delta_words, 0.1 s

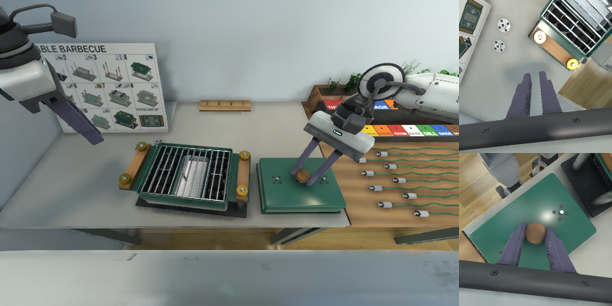R 208 411 212, -27 93 -27, -70 0 71, 37. L -311 282 247, 0 100 0, 64 0 -77, 16. Base. Head 0 55. Camera 1294, 0 82 57, 100 0 0

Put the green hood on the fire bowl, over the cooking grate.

R up 25 tipaway 0 close 10 L right 0 B500500500
